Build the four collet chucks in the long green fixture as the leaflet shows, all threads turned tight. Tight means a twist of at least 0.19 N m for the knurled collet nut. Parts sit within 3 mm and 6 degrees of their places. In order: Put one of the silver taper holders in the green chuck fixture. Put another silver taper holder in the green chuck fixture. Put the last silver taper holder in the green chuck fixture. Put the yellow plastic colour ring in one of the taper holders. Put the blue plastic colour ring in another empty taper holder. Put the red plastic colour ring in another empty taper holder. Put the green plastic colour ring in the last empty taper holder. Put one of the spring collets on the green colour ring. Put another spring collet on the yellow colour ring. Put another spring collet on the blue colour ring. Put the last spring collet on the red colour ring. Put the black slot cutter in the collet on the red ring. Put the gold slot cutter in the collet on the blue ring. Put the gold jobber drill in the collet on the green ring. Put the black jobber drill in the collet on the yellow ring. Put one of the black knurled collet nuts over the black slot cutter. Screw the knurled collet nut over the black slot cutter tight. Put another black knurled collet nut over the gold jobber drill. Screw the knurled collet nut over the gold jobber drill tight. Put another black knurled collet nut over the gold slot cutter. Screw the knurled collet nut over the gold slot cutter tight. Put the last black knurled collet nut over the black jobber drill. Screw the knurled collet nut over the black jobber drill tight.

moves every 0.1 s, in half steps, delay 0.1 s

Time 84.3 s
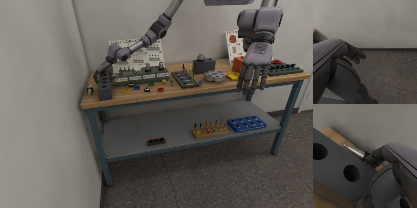C530 R407616539500600500402500481079t514502625i525596625m505596625r488543556l472540551e501544579 L575567399500600500557500583096t515512623i526395624m505394625r484394622l460398603e619552484

R500466500t500490499i501508499m500510500r500499505l500498505
R498468501t500491499i501505500m500509500r500499505l501498505
R498480501i500503500m500503500r500499506l500499505
Rm500499500r500499505
R502500499r500499504
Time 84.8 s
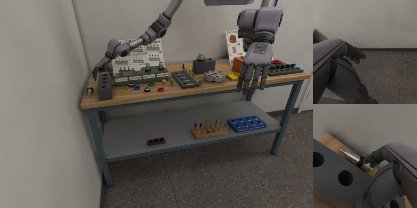C530 R407608539500600500402500481096t515490624i526604625m505606625r488541562l473538557e501544583 L576567399500600500557500582096t515512623i526395624m505394625r484394622l460398603e619552484

Ri500501500l500500501
R502496499t500504501i500499500m500498500r500499501l500500501
R514478497498500501500t500508501i500496500m500495500
R532460495496502499500t500510501i499492500m500492500
R561462493494502500500t500510500i499491500m500490500
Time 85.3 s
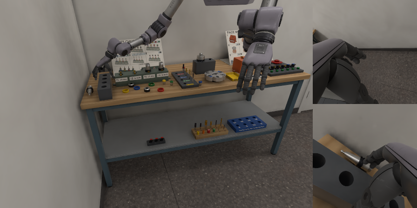C530 R408606539500600500402500481094t515493624i525601625m505603625r489540566l473538559e502544586 L575567398500600500557500582096t515512623i526395624m505394625r484394622l460398603e619553484

R588474485489502500500t500510500i499490500m500489500
R610486482487504500500t500510500i499490500m500489500
R620494478489504500500t500510500i499490500m500489500
R623500477489502498500t500511500i499490500m500489500
R613504479487502498500t500509500i499489500m500489500
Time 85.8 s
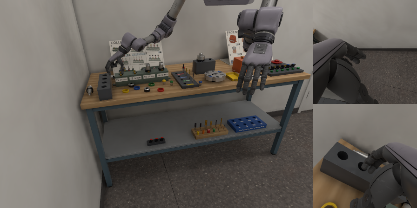C530 R433599534498600491401497484061t515509625i524585625m505586625r489540566l473538560e515548602 L576567399500600500557500582096t515512623i526395624m505394625r484394622l460398603e619552484

R598506484489502498500t500499500i500498500m500497500
R582510486491502499500t500509498i500495499m500495499r500500499l500500499
R557514488494502500500t500499500i500498500m500499500r500500501l500499500
R542518492496500499500t500503500i500495500m500496500r500500501l500500501
R522512496497500499500t500504500i500498500m500498500l500500501
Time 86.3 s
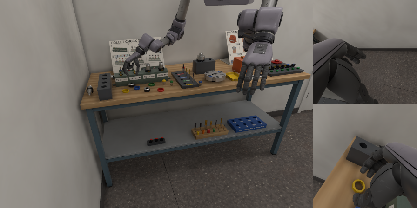C530 R457601529498598482401496487041t515520624i523575625m505576625r489540565l473537559e535554605 L576567399500600500557500582096t515512623i526395624m505394625r484394622l460398603e619552484

R506504500t501521496i499491499m500491498r500500498l500501498
Rt500501500i500499500m500499500r500500499l500500499
hold
Rr500500501l500500501 B501499500
Ri500502500 B506494500
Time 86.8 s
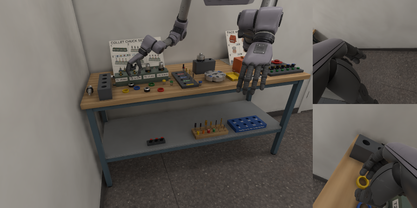C530 R460603529498598481401496487032t515524624i523571625m505572625r489540565l473538559e538554605 L576567399500600500557500582096t515512623i526395624m505394625r484394622l460398603e619553484

Rt500499500 B516484500
B528473500
B536465500
B538463500
B535465500
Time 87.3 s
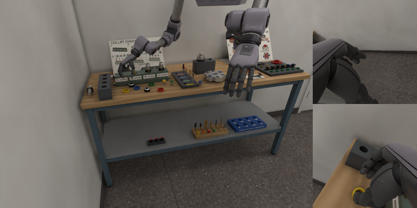C530 R445603526498598481401496487037t515521624i523573625m505573625r489540566l473538559e523554602 L561567396500600500557500582096t515512623i526395624m505394625r484394622l460398603e605553482

B529470500
B519480500
B508493500
hold
hold
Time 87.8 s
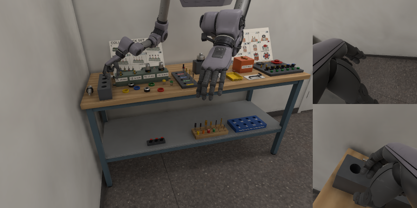C530 R426602523498598481401496487037t515521624i523573625m505573625r489540566l473538559e504554598 L541567392500600500557500582096t515512623i526395624m505394625r484394622l460398603e586552478

hold
hold
hold
hold
R474500509498500501500
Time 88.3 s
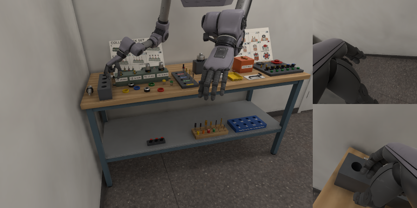C530 R427603523499598481401496487037t515521624i523573625m505573625r489540566l473538559e505554598 L543567392500600500557500582096t515512623i526395624m505394625r484394622l460398603e587553478

R448500521494502500500
R426498531491502499500
R418500533489502500500
R412500534488502502500
R408500535488502502500
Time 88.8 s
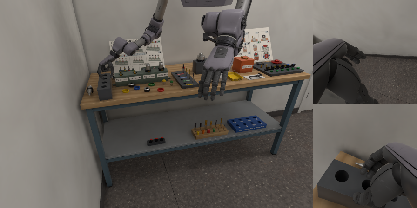C530 R413603528499597475401496488037t515521624i523573625m505573625r489540566l473538559e492548605 L543567392500600500557500582096t515512623i526395624m505394625r484394622l460398603e587553478

R410502534490504501500
R413504535490504501500
R422508532490502501500
R435514527492502501500
R454520519494502500500
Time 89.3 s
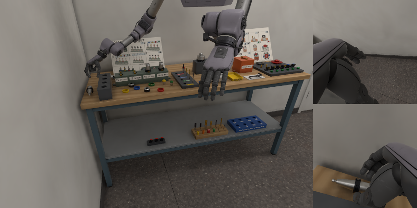C530 R389604537497594465401494491037t515521624i523573625m505573625r489540566l473538559e477540606 L543567392500600500557500582096t515512623i526395624m505394625r484394622l460398603e587553478

R472522510496502501500
R487518505
hold
hold
R500500500
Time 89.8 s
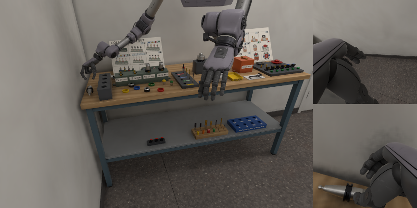C530 R382608540497593462401493492037t515521624i523573625m505573625r489540566l473538559e474541602 L543567392500600500557500582096t515512623i526395624m505394625r484394622l460398603e587553478

hold
R498504501496500499500
R494508502493502498500
R494510502491502499500
R494510500491502499500
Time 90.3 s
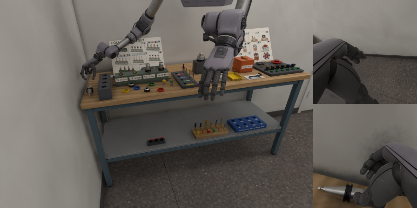C530 R381609540497591458400493493037t515521624i523573625m505573625r489540566l473538559e474541601 L543567392500600500557500582096t515512623i526395624m505394625r484394622l460398603e587553478

R494510502491500499500
R494510502491500499500
R494508502493502498500
R494510502493502498500
R496510499494502500500
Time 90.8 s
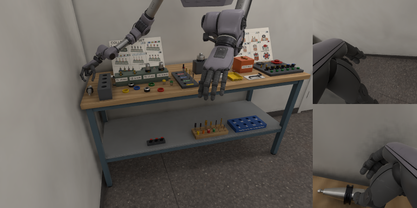C530 R379612540498588452400494495037t515521624i523573625m505573625r489540566l473538559e473541599 L543567392500600500557500582096t515512623i526395624m505394625r484394622l460398603e587553478

R496510501496500499500
R498512501
R498510501
R501510497
R500510500
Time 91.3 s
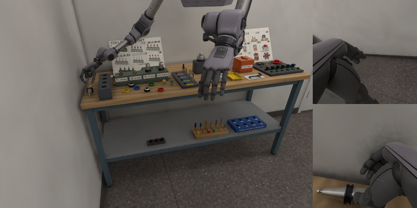C530 R379615540498586449400494495037t515521624i523573625m505573625r489540566l473538559e473542597 L543567392500600500557500582096t515512623i526395624m505394625r484394622l460398603e587553478

R500512500
R500512500
R500512500
R500510500
R500510500
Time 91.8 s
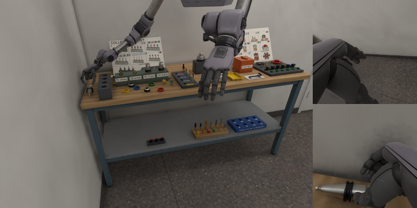C530 R379618540498586449400494495037t515521624i523573625m505573625r489540566l473538559e473543594 L543567392500600500557500582096t515512623i526395624m505394625r484394622l460398603e587553478

R500512500
R500512500
R500510500
R500510500
R500510500
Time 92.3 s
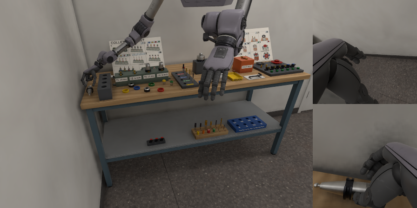C530 R379621540498586449400494495037t515521624i523573625m505573625r489540566l473538559e473544591 L543567392500600500557500582096t515512623i526395624m505394625r484394622l460398603e587553478

R499512498
R500512500
R499510498
R499510498
R499510498
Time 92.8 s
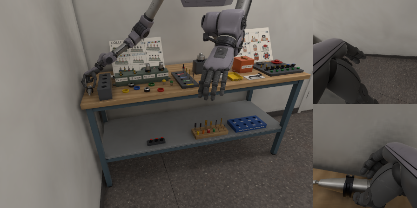C530 R379624540498586449400494495037t515521624i523573625m505573625r489540566l473538559e472544589 L543567392500600500557500582096t515512623i526395624m505394625r484394622l460398603e587553478

R500510500
R500512500
R500510500
R500506500
hold
